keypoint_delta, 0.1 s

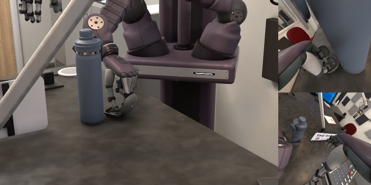R -276 245 1357, 0 100 0, -25 0 -97, 114, tips 15 -24 137, 21 109 141, 4 109 141, -13 110 136, -28 111 118. L -69 497 1244, -2 98 -21, -75 13 65, 3, tips 15 -29 139, 15 -55 140, 7 -38 65, -9 -37 57, -23 -35 52. Camera 1284, -1 34 94, 100 2 0

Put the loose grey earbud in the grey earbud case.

R500500500500500500500500500 L500505501503499496496500502t501490497i502510497m500500500r500500500l500500500
